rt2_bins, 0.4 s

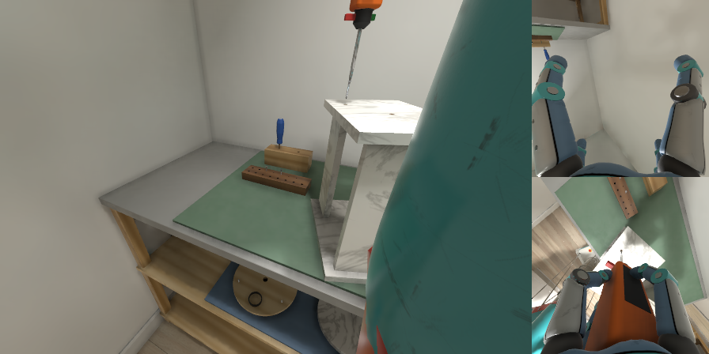R 244 -531 510, 1 0 -100, -91 -42 -1, 35, tips 0 -23 122, 26 0 122, 0 26 123, -22 0 122. L 400 352 233, 74 -67 -2, 49 57 -66, 126, tips 0 86 115, 86 0 115, 0 -86 115, -86 0 115. Base. Head -55 30. Camera 128 -74 401, 50 -71 -50, -82 -58 0

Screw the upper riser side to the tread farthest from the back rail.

0 128 128 125 128 128 128 213 128 128 128 128 128 128 128 128 128 128 128 128 128 128 128 128 128 128 0 128 128 128 128 128 128 128 128 128 128 128 128 128 128 128 128 128
